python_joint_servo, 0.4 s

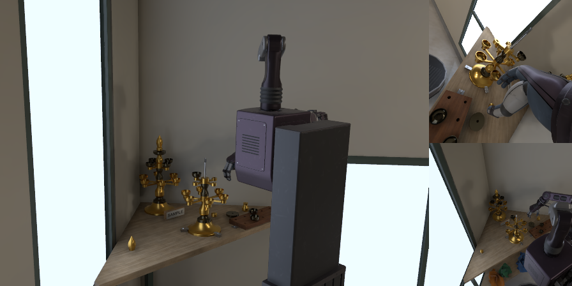R joints 77 72 -91 95 119 -56 -65, 447 -280 194, 0 0 -100, 28 96 0, 49, tips 12 8 104, 20 70 105, 6 70 105, -8 34 55, -18 33 50. Torso joints 804. Base. Camera -804 1033 704, 71 -68 -20, -69 -73 2
arm.servo_j([1.339, 1.265, -1.594, 1.658, 2.070, -0.972, -1.129])
arm.gripper.move(0.049)
arm.move_thumb(0.012, 0.008, 0.104)
arm.move_index(0.020, 0.070, 0.105)
arm.move_middle(0.006, 0.070, 0.105)
arm.move_ring(-0.008, 0.034, 0.055)
arm.move_little(-0.018, 0.033, 0.050)
torso.move(0.804)
base.move(0.000, 0.000, 0.000)

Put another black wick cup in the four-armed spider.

arm.servo_j([1.127, 1.319, -1.605, 1.581, 2.184, -0.980, -1.573])
arm.gripper.move(0.050)
arm.move_middle(0.006, 0.071, 0.105)
